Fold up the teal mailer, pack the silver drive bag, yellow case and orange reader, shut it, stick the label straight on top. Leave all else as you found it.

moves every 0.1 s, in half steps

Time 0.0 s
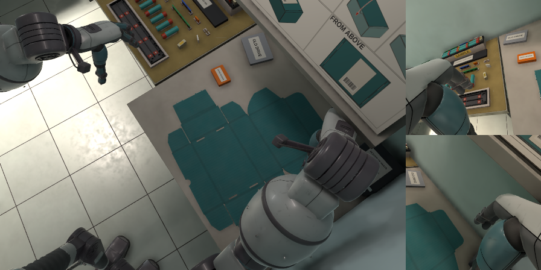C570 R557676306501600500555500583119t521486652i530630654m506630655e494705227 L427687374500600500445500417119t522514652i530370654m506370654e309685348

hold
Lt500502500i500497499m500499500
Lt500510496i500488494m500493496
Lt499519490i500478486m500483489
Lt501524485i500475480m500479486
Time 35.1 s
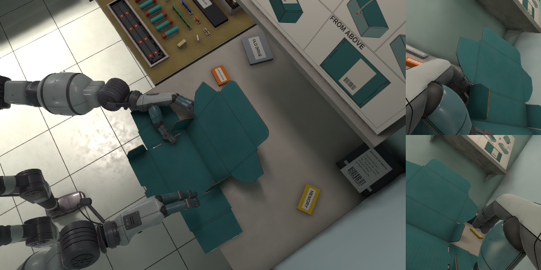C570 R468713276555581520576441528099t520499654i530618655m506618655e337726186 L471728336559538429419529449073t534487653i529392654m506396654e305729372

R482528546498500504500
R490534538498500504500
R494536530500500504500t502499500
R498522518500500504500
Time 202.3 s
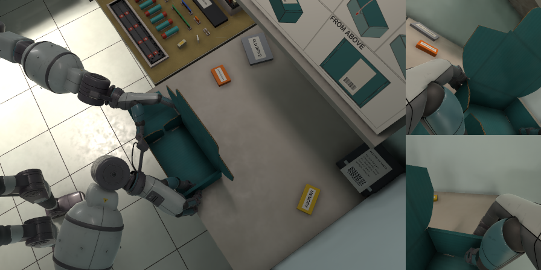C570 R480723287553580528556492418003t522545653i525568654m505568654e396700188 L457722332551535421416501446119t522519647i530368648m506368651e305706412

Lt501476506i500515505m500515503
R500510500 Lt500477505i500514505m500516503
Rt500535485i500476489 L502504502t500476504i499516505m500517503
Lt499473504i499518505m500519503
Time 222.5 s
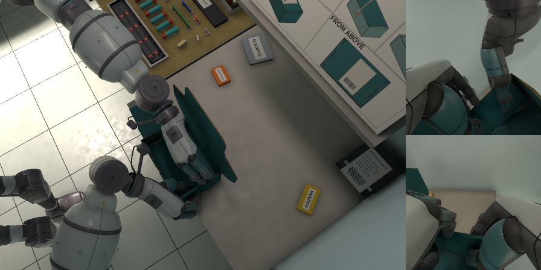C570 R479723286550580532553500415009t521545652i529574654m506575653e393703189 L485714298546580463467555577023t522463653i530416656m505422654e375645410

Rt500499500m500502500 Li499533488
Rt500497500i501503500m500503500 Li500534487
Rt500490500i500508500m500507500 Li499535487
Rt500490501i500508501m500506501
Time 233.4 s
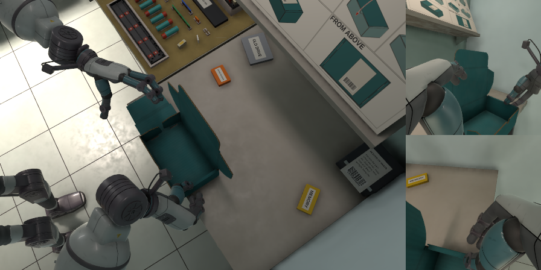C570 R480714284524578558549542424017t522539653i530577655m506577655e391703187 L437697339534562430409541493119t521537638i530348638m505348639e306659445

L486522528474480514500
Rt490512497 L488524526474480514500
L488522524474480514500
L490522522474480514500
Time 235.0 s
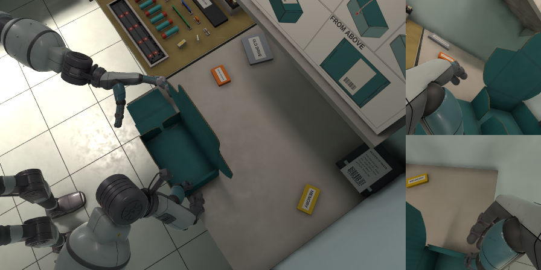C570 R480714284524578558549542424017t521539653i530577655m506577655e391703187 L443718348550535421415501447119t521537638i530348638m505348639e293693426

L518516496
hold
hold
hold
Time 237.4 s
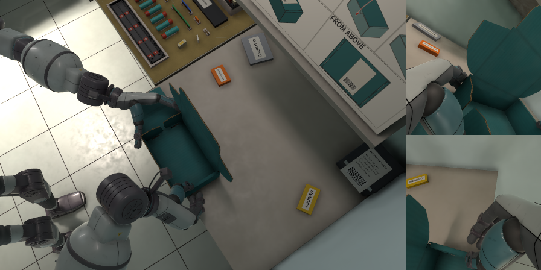C570 R480714284524578557549541423014t520542652i530577655m506577655e392702186 L457722333551536422416501445119t521534640i530358647m506362650e306704414

Lt500499500i500504502m500501500
Rt493506498 L500502502t500495503i500508504m500501498
L500502504t500494503i500509505
Lt500494503i500508503m500502500
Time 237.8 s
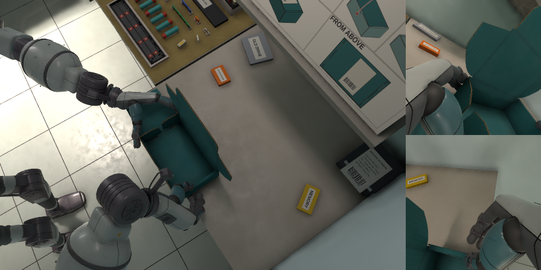C570 R480714283524578557549541423016t520541653i530577655m506577655e392702186 L456722333551536422416501446119t522531642i530363649m505364650e305703415

L502502502t500494503i500506503m500503502
Rt494506499 Lt500494503i500506503m500504502
Lt500493502i500507503m500504502
Rt494505499 Lt500493503i500509504m500505502
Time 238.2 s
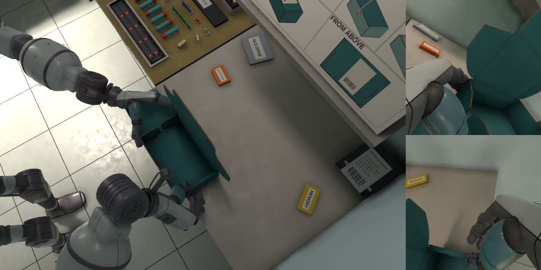C570 R480714283524578557549541423016t520540653i530577655m506577655e392702186 L456722333551536422416501445119t521525645i529367651m505368652e305703415

Lt500492503i500510504m500505502
Rt495505499 Lt501492503i500511504m500505502
Lt501490503i500515505m500507501
Lt500489503m500507501
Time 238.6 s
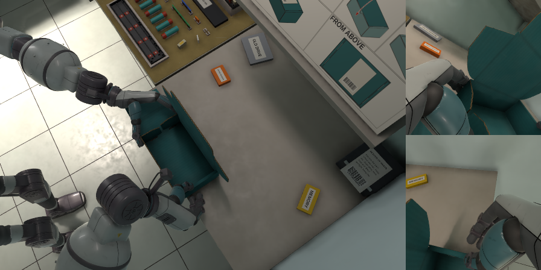C570 R480714283524578557549541423016t521540653i530577655m506577655e392702186 L456722334551536422416501445119t521521647i529366652m506371654e305703415

Lt500489503i500517505m500507501
Re486520516 Lt500488503i500519506
R502524504t495504499e472538534
Re466548546 Lt500487503i500521506m500508501
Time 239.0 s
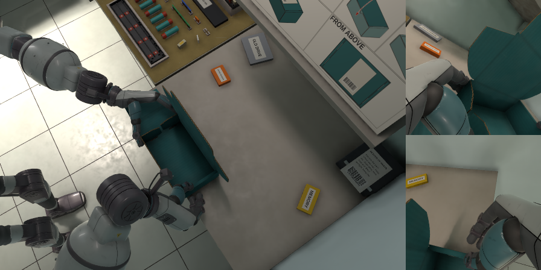C570 R480714283523578557549542423016t521540653i530577655m506577655e390706189 L456721334551535422416501445119t522521647i530365651m506371654e305703415

Re464548550
Rt496503499e464546552 Lt500485504i500523507m500509501
Re464544554
Re466540552 Lt500483504i499524507
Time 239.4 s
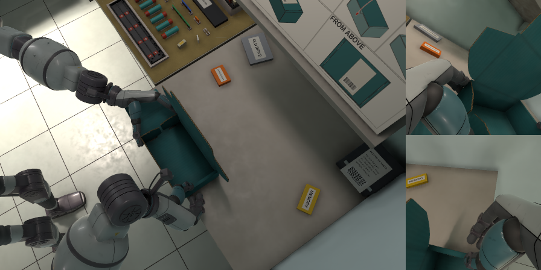C570 R480714283523578557549542423016t521540653i530577655m506577655e383714200 L456722334551535422416501445119t522522647i530365652m506372655e305703415

R502524504
Lt500480504i499524506
Rt496502499 Lt500479504i500524506m500509501
hold
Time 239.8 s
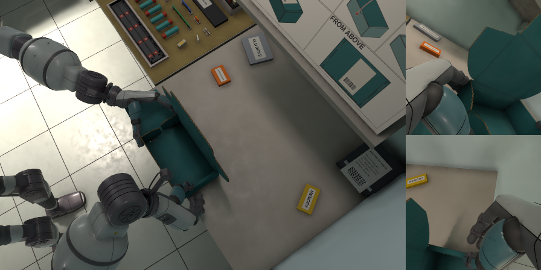C570 R480714283524579557549541423016t522540653i530577655m506577655e381717204 L456722334551535422416501446119t522521648i529367652m506371655e305703416

Lt500479504i500526507m500511501
Rt495501500i500501500
R504504502t495496500i500504500m500504500 L504504496t500477504i499528507m500513501
R506480496498500500500t495491501i500508500m500508500
R516468496502488484500t496486501i500510500m500511500 Lt499475504i499530507
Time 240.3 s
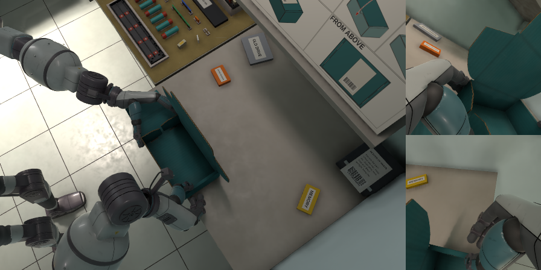C570 R480713283523579557548541423020t520539653i530579655m506579655e382717204 L456722333551535422416501446119t522521648i530366652m506371655e305703415

R526466494508470462500t500489501
R532472494512458448500t503495500 L496500500t499474505i500531507m500513501
R536472494514454442500 L492500498502498500500t499473505i500531507m500514501
R542472496516452440500e434504436 L492502500
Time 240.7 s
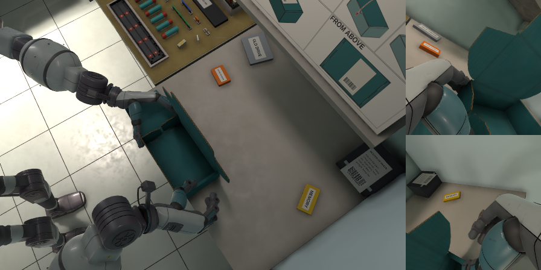C570 R488705283530566569579524443040t520527653i530588655m506589655e375715189 L456722333552536422416501445119t522521648i530367652m506372655e304703415

R544474498518452440500e430526482 L492504500500498500500t498471505i499532507m500515501
R534482496514466454500e446528506 L492502500
R516494494508486476500e470516508 L490504498500498500500
L494500500
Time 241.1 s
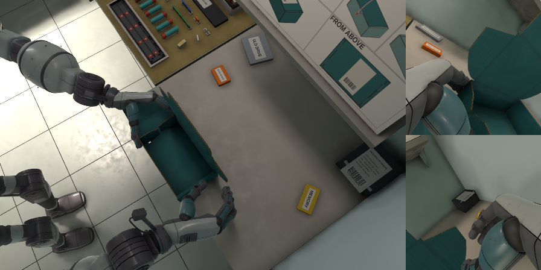C570 R495700283529551581594500466040t521528653i530588655m506589655e366718187 L454722333553535423417501444119t522522648i530367652m506372655e302705414

L496502500
hold
R500502500
hold
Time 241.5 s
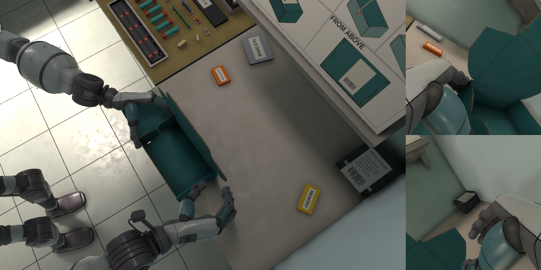C570 R494700283530550582594500466040t521528653i530588655m506589655e365719187 L453722333553535423417501444119t522522648i530367652m506372655e301705413

hold
hold
R496498498 L498500500
R494496498 L496500500
L496500500
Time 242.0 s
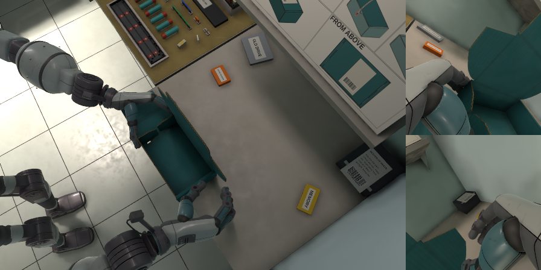C570 R494699282530550582594500466040t521528653i530588655m506589655e364719187 L453722333553535423417501444119t522522648i530367652m506372655e301705414

L498500500
hold
Lt498471505i500533507
R502500502
R522500518
R542500538
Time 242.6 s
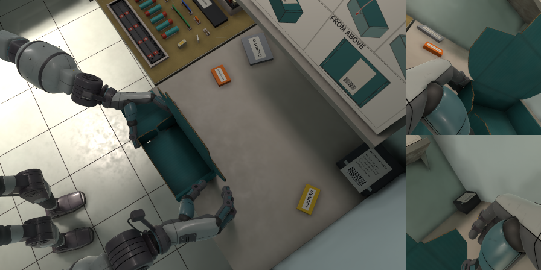C570 R495699284530550582594500466040t521528653i530588655m506589655e366719189 L453722333553535423417501444119t522522648i530367652m506372655e301705414

R532502552
R504502556
R472502534500500500500
R452500508
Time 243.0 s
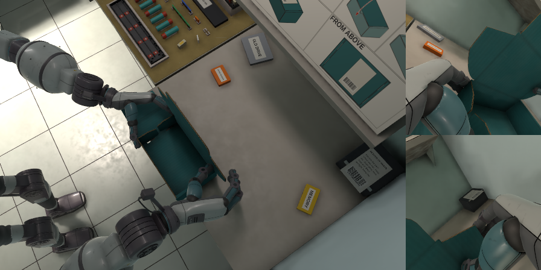C570 R497699294529550582594500466040t521528653i530588655m506589655e369721198 L453722333553535423417501444119t522522648i530367652m506372655e301705414

R444506488e458510476
R444506482m500499499
R442506494
R442504512m500496499 Lt500472505
